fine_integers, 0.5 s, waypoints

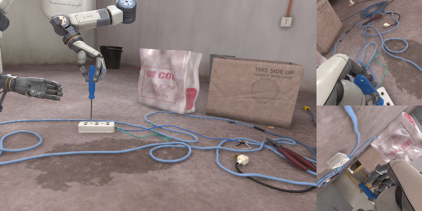R 391 -26 122, 74 67 3, -64 72 -28, 50, tips 15 14 124, 21 79 125, 4 79 125, -12 80 122, -27 82 109. L 429 122 196, 28 2 -96, -18 -98 -8, 10, tips 15 -34 123, 21 -57 126, 4 -61 124, -13 -52 122, -28 -55 109. Camera 1246 157 329, -93 25 -26, 24 97 7
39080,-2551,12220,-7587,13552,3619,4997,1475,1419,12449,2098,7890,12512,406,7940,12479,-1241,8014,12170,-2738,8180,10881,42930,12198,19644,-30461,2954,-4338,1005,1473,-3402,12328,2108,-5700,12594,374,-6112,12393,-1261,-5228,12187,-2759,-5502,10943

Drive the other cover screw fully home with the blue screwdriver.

39078,-2564,12218,-7585,13545,3620,4988,1477,1402,12471,2095,7910,12513,408,7959,12484,-1244,7995,12167,-2737,8184,10879,42983,12160,19501,-30222,-1119,-4120,50,1654,-6302,11035,1987,-4213,11990,474,-4428,11533,-1261,-5204,12187,-2791,-5582,10940
